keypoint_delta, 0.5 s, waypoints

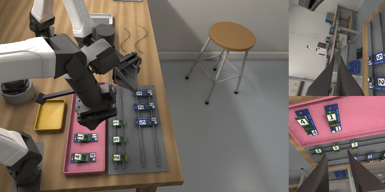R -102 568 387, 31 95 3, -11 0 99, 41. L 10 535 489, 74 5 -67, -8 100 -2, 10. Camera 1466, 6 76 65, 100 -8 0

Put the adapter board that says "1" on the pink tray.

done
